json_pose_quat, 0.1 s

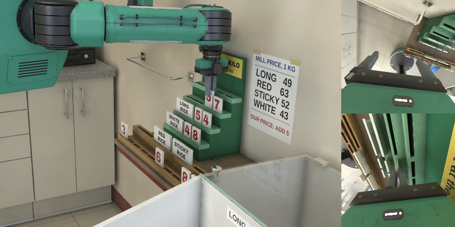R 695 -150 216, 0 0 -100, 99 -17 0, 7. L 636 202 400, 0 0 -100, 0 -100 0, 110. Base. Camera -446 -1345 675, 60 74 -31, 78 -62 2
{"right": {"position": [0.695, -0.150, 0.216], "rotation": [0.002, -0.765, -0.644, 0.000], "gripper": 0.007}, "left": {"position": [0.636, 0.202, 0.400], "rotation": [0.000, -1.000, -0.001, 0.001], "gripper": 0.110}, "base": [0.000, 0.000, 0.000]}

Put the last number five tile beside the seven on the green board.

{"right": {"position": [0.695, -0.149, 0.205], "gripper": 0.006}, "left": {"position": [0.635, 0.202, 0.400]}}
